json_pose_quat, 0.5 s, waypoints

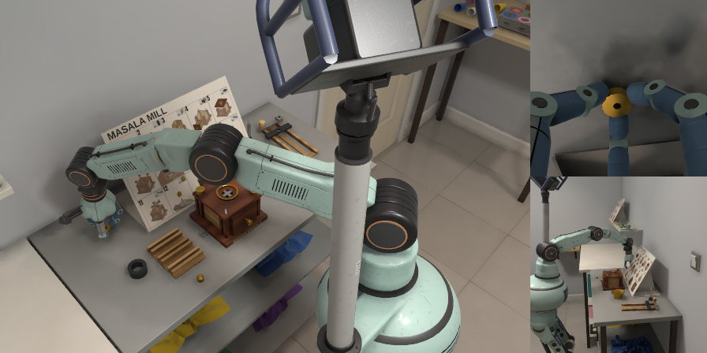R 608 358 24, 12 -4 -99, 84 -52 12, 19, tips 0 -18 146, 14 8 146, -16 9 146. Base. Camera -315 669 1049, 51 -52 -68, -70 -72 2
{"arm": {"position": [0.608, 0.358, 0.024], "rotation": [0.044, 0.872, 0.486, 0.042], "gripper": 0.019, "thumb": [0.000, -0.018, 0.146], "index": [0.014, 0.008, 0.146], "middle": [-0.016, 0.009, 0.146]}, "base": [0.000, 0.000, 0.000]}

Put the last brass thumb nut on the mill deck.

{"arm": {"position": [0.593, 0.343, 0.117], "rotation": [0.036, 0.649, 0.760, 0.010], "gripper": 0.005, "thumb": [0.000, -0.008, 0.142], "index": [0.001, 0.001, 0.139], "middle": [-0.002, 0.002, 0.139]}}
